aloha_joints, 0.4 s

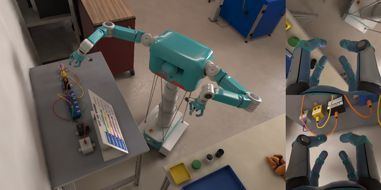R joints 53 86 -39 90 60 -88 23, 505 -616 263, 33 -48 -82, 92 -3 39, 38, tips 0 -26 123, 25 0 123, 0 26 123, -26 0 123. L joints 61 84 -34 128 -72 97 -45, 344 307 271, 6 -11 -99, -29 -95 9, 39, tips 0 26 123, 26 0 123, 0 -26 123, -26 0 123. Torso joints 489. Base. Camera 1212 445 1419, -53 -32 -78, -58 81 6
[1.069, 1.471, -0.601, 2.235, -1.259, 1.686, -0.788, 0.31, 0.000, 0.026, 0.123, 0.026, 0.000, 0.123, 0.000, -0.026, 0.123, -0.026, 0.000, 0.123, 0.916, 1.508, -0.688, 1.575, 1.052, -1.534, 0.399, 0.30, 0.000, -0.026, 0.123, 0.025, 0.000, 0.123, 0.000, 0.026, 0.123, -0.026, 0.000, 0.123, 0.489, 0.000, 0.000, 0.000]

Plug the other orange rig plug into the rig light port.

[1.070, 1.470, -0.602, 2.233, -1.259, 1.687, -0.788, 0.31, 0.000, 0.026, 0.123, 0.026, 0.000, 0.123, 0.000, -0.026, 0.123, -0.026, 0.000, 0.123, 1.054, 1.584, -0.653, 1.542, 1.272, -1.725, 0.309, 0.30, 0.000, -0.025, 0.123, 0.026, 0.000, 0.123, 0.000, 0.026, 0.123, -0.026, 0.000, 0.124, 0.489, 0.000, 0.000, 0.000]
